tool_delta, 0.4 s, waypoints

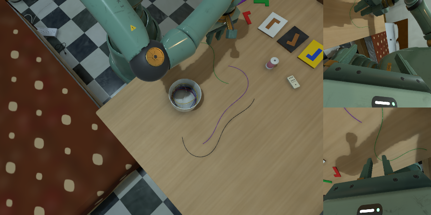R 143 599 418, 0 100 0, -90 0 -44, 28. L 135 475 628, -55 43 -71, -63 -78 1, 110. Camera 666, -7 96 26, 100 8 0

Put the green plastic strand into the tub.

R515498557500500529499 L500500500
